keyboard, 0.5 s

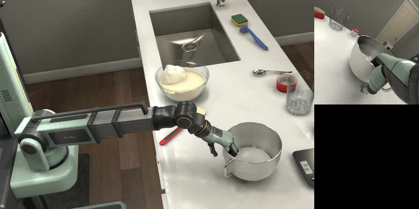R 136 1059 977, 6 100 -1, 99 -6 -12, 34, tips 15 21 124, 21 70 126, 4 70 125, -12 70 122. Camera 1150, -6 64 77, 100 9 0

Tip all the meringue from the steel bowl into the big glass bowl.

> d1 f14 x18 thumb 0 7 0 index 0 -9 0 middle 0 -8 0 ring 0 -2 0
